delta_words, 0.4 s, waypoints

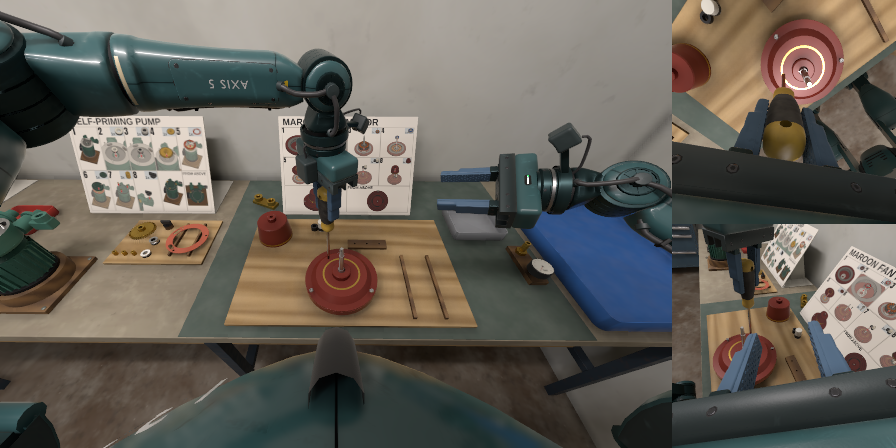R 191 246 332, -88 28 38, 29 -32 90, 50. L -16 290 338, 0 100 0, 56 0 -83, 32. Base. Head 0 45. Camera 1337, 0 70 71, 100 0 0

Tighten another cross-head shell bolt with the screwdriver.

R right 0 L left 22 up 1 near 36 ccw 51 close 14 B500500500 E497500
